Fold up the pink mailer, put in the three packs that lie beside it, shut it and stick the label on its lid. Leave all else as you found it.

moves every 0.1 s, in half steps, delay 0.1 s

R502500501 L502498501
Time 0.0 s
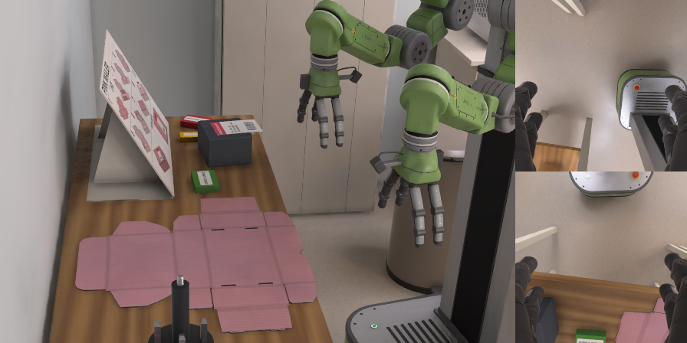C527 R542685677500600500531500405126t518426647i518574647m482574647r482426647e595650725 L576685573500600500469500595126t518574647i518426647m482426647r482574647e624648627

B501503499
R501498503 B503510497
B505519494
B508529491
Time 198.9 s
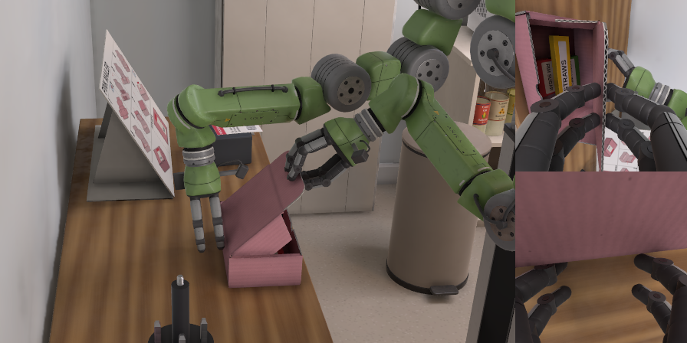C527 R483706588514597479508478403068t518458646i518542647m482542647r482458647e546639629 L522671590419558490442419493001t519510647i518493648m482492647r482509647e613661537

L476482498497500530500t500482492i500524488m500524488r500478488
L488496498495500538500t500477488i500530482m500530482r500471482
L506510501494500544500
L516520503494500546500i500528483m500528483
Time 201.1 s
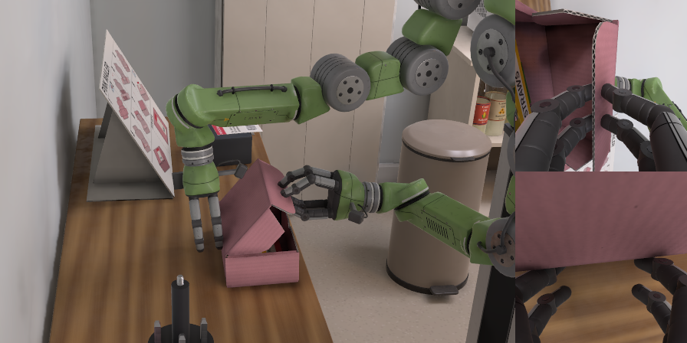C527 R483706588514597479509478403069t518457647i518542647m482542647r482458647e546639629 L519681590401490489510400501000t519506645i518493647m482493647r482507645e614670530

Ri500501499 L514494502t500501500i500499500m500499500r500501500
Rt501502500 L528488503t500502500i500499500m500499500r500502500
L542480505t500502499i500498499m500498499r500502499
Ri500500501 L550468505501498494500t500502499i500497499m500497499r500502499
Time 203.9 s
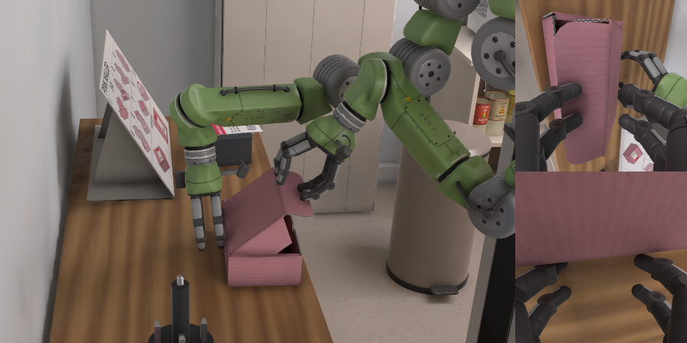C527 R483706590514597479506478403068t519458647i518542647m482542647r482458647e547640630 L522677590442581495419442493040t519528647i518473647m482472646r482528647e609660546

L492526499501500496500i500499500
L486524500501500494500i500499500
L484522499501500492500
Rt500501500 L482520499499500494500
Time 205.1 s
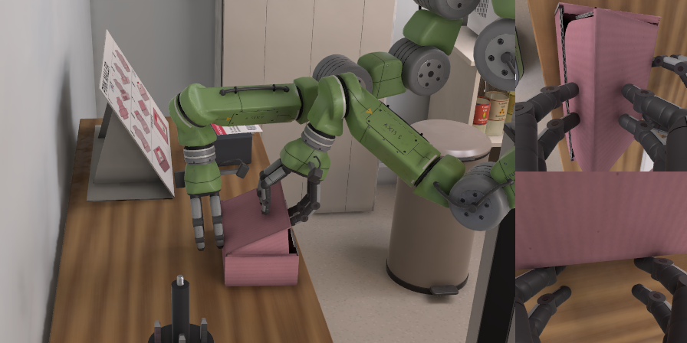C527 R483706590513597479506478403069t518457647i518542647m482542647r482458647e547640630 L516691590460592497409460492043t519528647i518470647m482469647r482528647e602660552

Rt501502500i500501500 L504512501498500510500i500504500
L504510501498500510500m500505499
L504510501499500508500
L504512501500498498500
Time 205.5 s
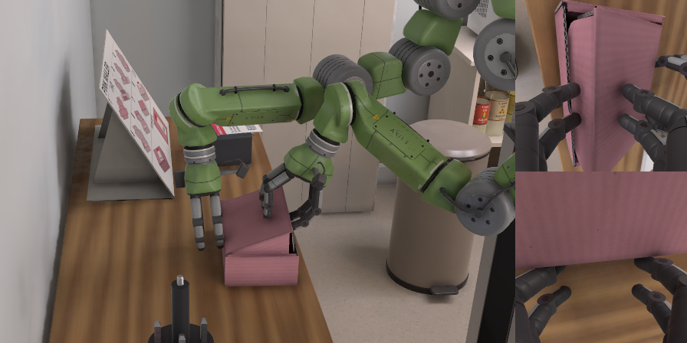C527 R483706590513597479506478403069t518457647i518542647m482542647r482458647e547640630 L517693590456590496411456492041t519528647i518471647m482471647r482528647e604662550

L504510501502498488500i500503500
L502508500501500480500
L502504500502500476500e468492521
R498498500 L512482502501500482500i500502499
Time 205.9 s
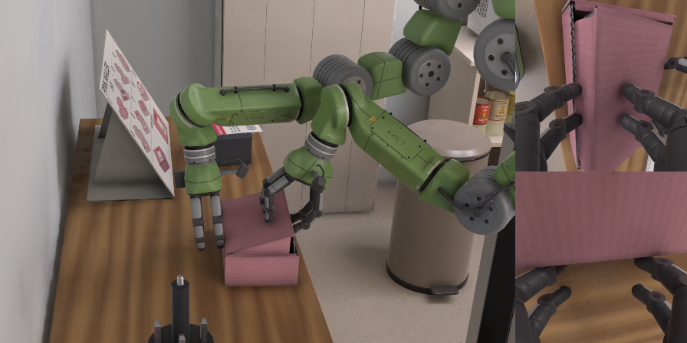C527 R483706590513597479507478403069t518458647i518542647m482542647r482458647e547640630 L518695590462593497408462491040t519529647i518473647m482472647r482529647e603661551

R492492501 L518458501500500490500i500501499
R484474507 L500454500499500494500i500499500m500499500
R480458519502500502500t500499500 L476466498501500494500i500497500m500498500
R479446539503500505500 L462488497501500492500m500497500
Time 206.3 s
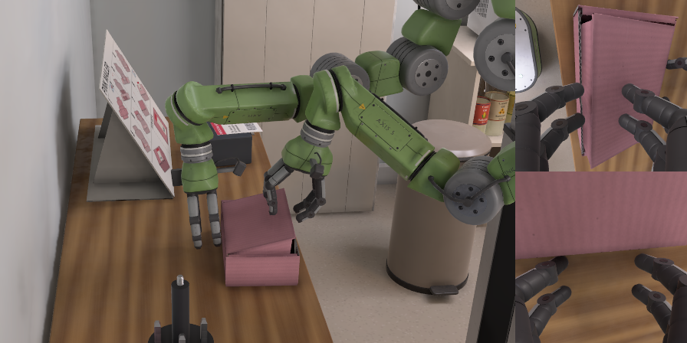C527 R481704590514597479506478403068t519459647i518543647m482542647r482458647e545638630 L520689590471596497405471491038t519528647i518474646m482475646r482528647e598658554

R481440560505500507500 L460506497501500492500
R497446575505500509500 L470524499
R516458580506500509500 L484534499
R540470574508500510500 L496536499
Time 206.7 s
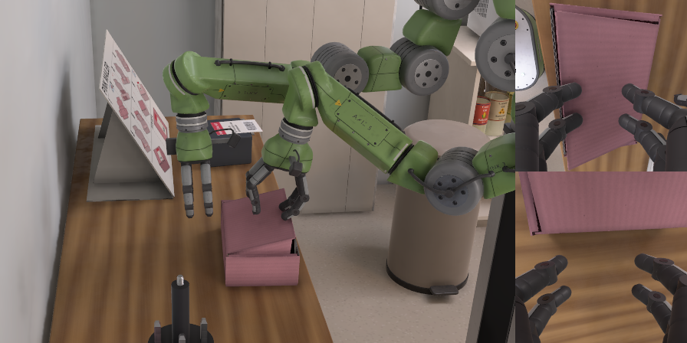C527 R477692602509598481507481402069t519458647i518543647m482542647r482458647e547635634 L512690590476597498403476491040t519528647i518472646m482472646r482528647e591656557

R555478567510500512500 L502530498i500499501
R569484559510500512500 L502522498m500499501
R574486552508500510500 L502516498
R572486543509500508500 L500510498
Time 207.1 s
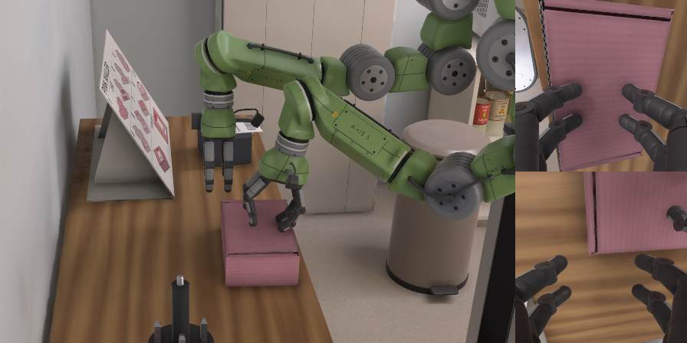C527 R488687617499599487508487401069t519458647i518543647m482542647r482458647e562638641 L511696590476597498403476491040t519528647i518472646m482472646r482528647e591659557

R563488533507498505500
R545492520505498505500 L502502500i500499501
R527496511
R513498504
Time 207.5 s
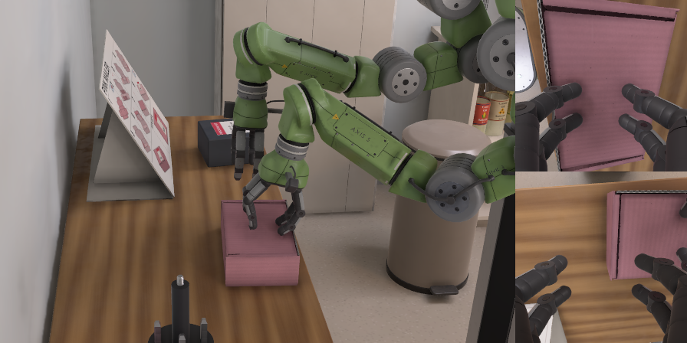C527 R500684624493599492509492401069t519458647i518543647m482542647r482458647e578640645 L511697589476597498403476491040t519528647i518472647m482472647r482528647e591659557

L500502500i500498500
hold
Li500498500m500499500
Lm500499500
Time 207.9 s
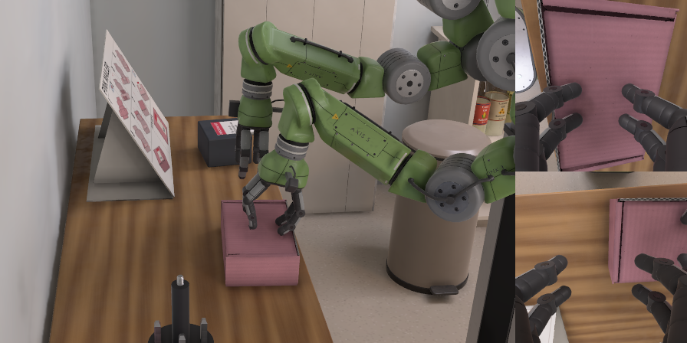C527 R502684625494599492510493401069t519458647i518543647m482542647r482458647e579641645 L511697589476597498403476491041t519528647i518472647m482472647r482528647e591659557

hold
Rt499506500i500494500m500495500r500506500 L502500500t500498500i500502500m500503500r500497500
Rt499511500i500489500m500489500r500511500 L502494500t500491498i500512497m500512497r500487497
Rt500512500i500488500m500488500r500512500 L504482501t500483495i500523493m500523493r500477493
Rt500501500i500498500m500498500r500502500 L506464501t500480493i500528490m500527490r500473490
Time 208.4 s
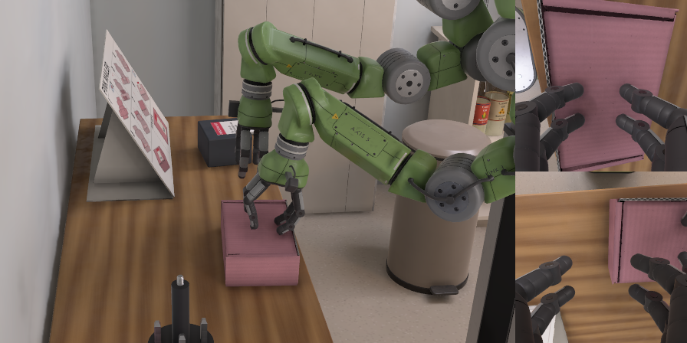C527 R502684625494600492510493401055t518465647i518536647m482536647r482464647e579640645 L511696589476597498403476491030t519524646i518477645m482477645r482522646e591659557

R508500499501490508500t500507498i500490498m500490498r500510498 L502462490502488498500t500505501i500493502m500493502r500508502
R520504500502472521500t500503500i500497500m500497500r500502500 L490476474509464497500t500512504
R533510500506454536500t500505499i500493499m500493499r500507499 L482488462513446498500
R543514497508440546500t500512498i500483496m500483496r500516496 L479492458513438498500
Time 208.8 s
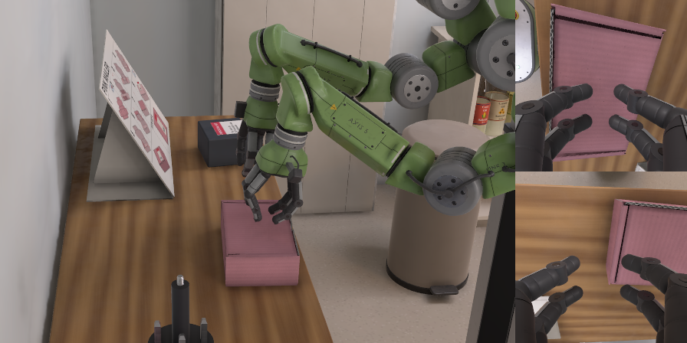C527 R504685625485598492524496403041t518472646i518529646m482528646r482471646e584643646 L510691586477597498406478473027t519523646i518480645m482479645r482520645e590656557

R547514496511434551500t500503500i500496500m500495500r500504500 L479492458513438498500i500497501m500497501
R545514498519434554500t500498501i500503501m500503501r500497501 L477492457513438498500
R543512499524438557500 L477494457513438496500
R541512499528440560500m500507501 L477494457513438496500
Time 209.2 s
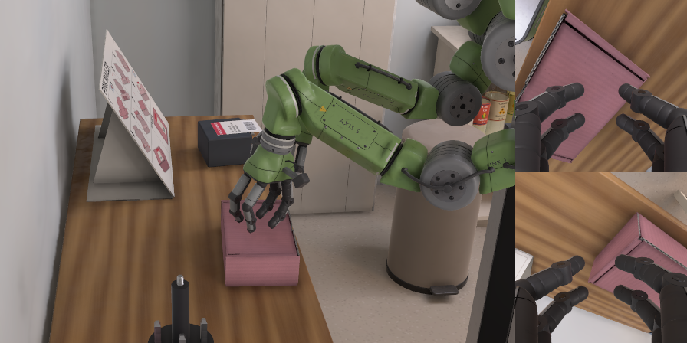C527 R513688624454588488563523425034t518475646i518524646m482524646r482476646e609655652 L505689577480598498428484432035t519525647i518474646m482474647r482525646e587653556

R541512497532442560500 L479494458513438498500
R541514497536446561500 L479494458511438498500
R543514499540450562500 L479492458511440498500
R543514499544456563500 L479492458509440497500
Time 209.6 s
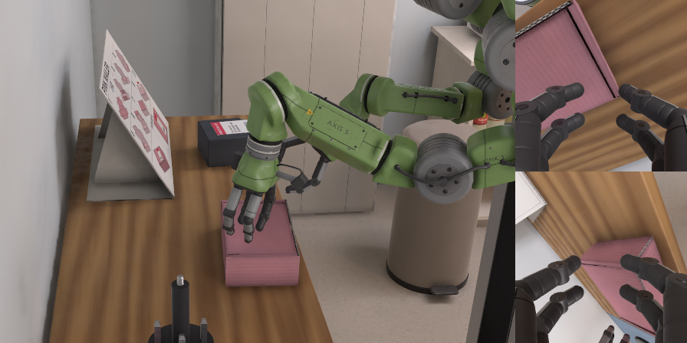C527 R520691624426565482567566465040t518472647i518528646m482528646r482472646e634655665 L500688568484599499466493406035t519525647i518474647m482474647r482525646e583649555

R539514499543464558500 L480494462509446497500
R533514496538470549500 L483496471506454499500
R525512494530476540500 L488496478504466499500
R513506494516486523500 L494498487502482500500
